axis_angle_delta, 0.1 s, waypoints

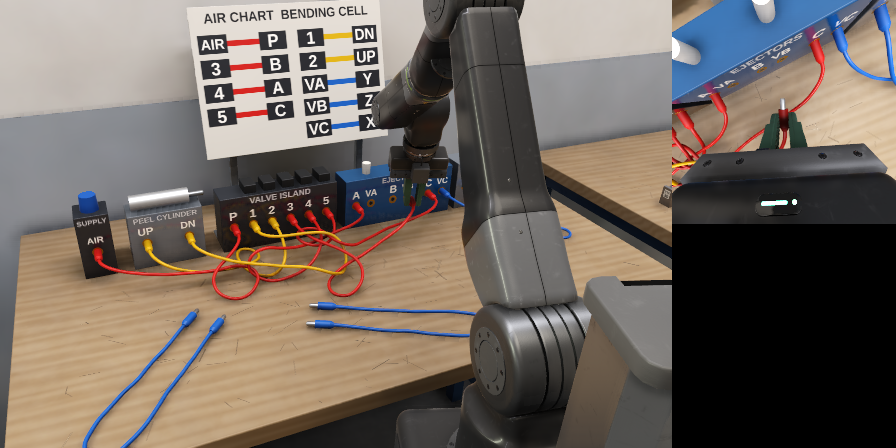R 677 24 94, 25 0 -97, -3 -100 0, 12. Base. Camera -433 259 642, 88 -6 -48, -6 -100 2

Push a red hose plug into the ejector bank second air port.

position: 3.3 1.1 -2.7; rotation: 0.00 -0.01 1.00 19.5; gripper: 0.0
base: 0.0 0.0 0.0
